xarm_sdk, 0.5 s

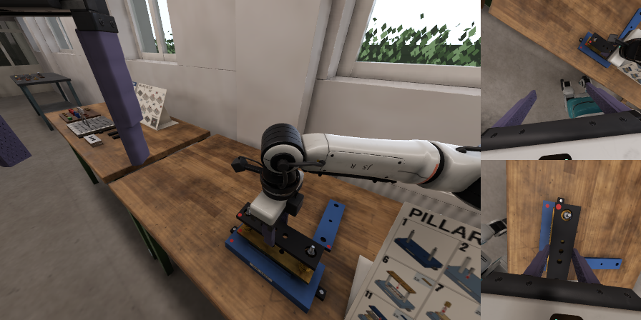R 426 -97 139, 13 -11 -99, 75 -63 17, 56. L 328 178 429, 0 0 -100, 0 -100 0, 128. Base. Camera 160 -2 527, 83 -2 -55, -2 -100 0
right.set_servo_cartesian([426.3, -96.9, 139.0, 170.3, -0.1, 50.0])
right.set_gripper_position(371)
left.set_servo_cartesian([328.2, 178.4, 428.8, 180.0, 0.0, 0.0])
left.set_gripper_position(850)
base.move(0.0, 0.0, 0.0)

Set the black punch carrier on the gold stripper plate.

right.set_servo_cartesian([426.4, -97.4, 137.0, 178.3, -0.1, 49.9])
right.set_gripper_position(304)
left.set_servo_cartesian([327.6, 178.2, 429.0, 180.0, 0.0, 0.0])
base.move(-0.2, 0.0, 0.0)
